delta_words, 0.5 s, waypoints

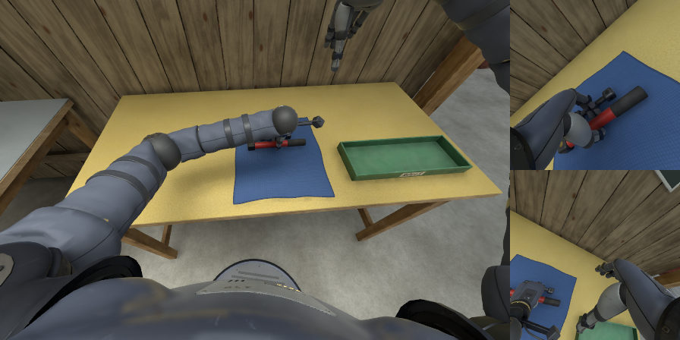R 181 189 461, 0 100 0, 13 0 99, 96, tips 15 -12 123, 21 106 124, 4 106 125, -13 107 122, -28 104 102. L 81 492 460, 0 100 1, 7 1 -100, 25, tips 16 -26 124, 24 -67 125, 6 -66 124, -10 -42 56, -22 -42 51. Base. Camera 1314, 0 83 56, 100 0 0

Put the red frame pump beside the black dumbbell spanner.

R away 1 tipaway 0t500500500 L left 23 up 48 near 1 tipnear 1 close 1t500499500i500500500m500499500r500502502l501500500 B500500500
